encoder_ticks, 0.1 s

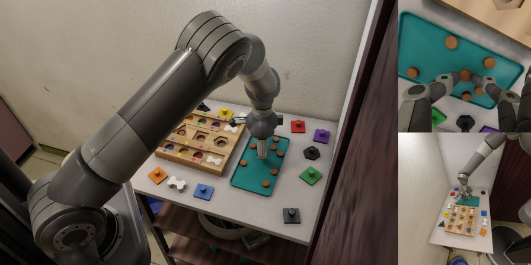R joints -7 55 24 93 -45 47 -30, 590 237 47, -2 -3 -100, 42 91 -3, 18, tips 0 -21 176, 30 117 164, 0 21 177, -30 120 161. Torso joints 883. Base. Camera 234 -392 914, 16 67 -72, 93 -36 -12
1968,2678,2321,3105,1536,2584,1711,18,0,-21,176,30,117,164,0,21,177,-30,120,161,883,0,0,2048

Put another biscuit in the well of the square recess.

1957,2632,2343,3136,1534,2606,1682,3,0,-13,173,30,111,168,0,10,174,-30,113,167,883,0,0,2048
